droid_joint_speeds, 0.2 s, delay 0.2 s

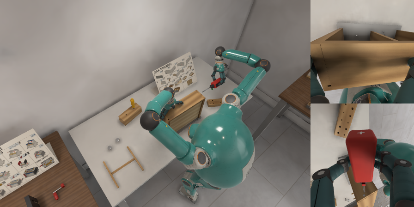R joints 90 126 -77 111 -47 102 27, 233 -451 270, -33 34 -88, -87 26 42, 35, tips 0 -26 144, 12 26 147, -12 26 146. L joints 144 46 -107 111 131 -57 149, 364 -21 259, -5 -16 -99, -28 -94 17, 126, tips 0 97 131, 12 -91 136, -12 -91 136. Torso joints 450. Base. Camera -38 657 1403, 38 -47 -80, -79 -61 -2

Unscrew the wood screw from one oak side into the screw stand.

[0.01, -0.05, 0.05, 0.02, 0.03, -0.01, 0.09, 0.84, 0.000, 0.000, 0.000, 0.000, 0.000, 0.000, 0.000, 0.000, 0.000, 0.00, 0.00, 0.00, 0.00, 0.00, 0.00, 0.00, 0.00, 0.000, -0.012, 0.007, 0.000, 0.000, 0.000, 0.000, 0.000, 0.000, 0.000, 0.000, 0.000, 0.00]
